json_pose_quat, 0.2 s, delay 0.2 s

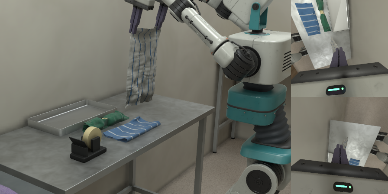R 613 -136 1212, 26 3 -97, -97 1 -26, 2. L 616 78 1211, 26 -4 -97, 97 -2 26, 3. Base. Camera -444 1627 1446, 51 -81 -28, -84 -54 3
{"right": {"position": [0.613, -0.136, 1.212], "rotation": [0.103, -0.698, 0.704, -0.080], "gripper": 0.002}, "left": {"position": [0.616, 0.078, 1.211], "rotation": [0.105, 0.709, 0.692, 0.079], "gripper": 0.003}, "base": [0.000, 0.000, 0.000]}

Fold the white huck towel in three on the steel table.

{"right": {"position": [0.612, -0.136, 1.212], "gripper": 0.005}, "left": {"gripper": 0.006}}
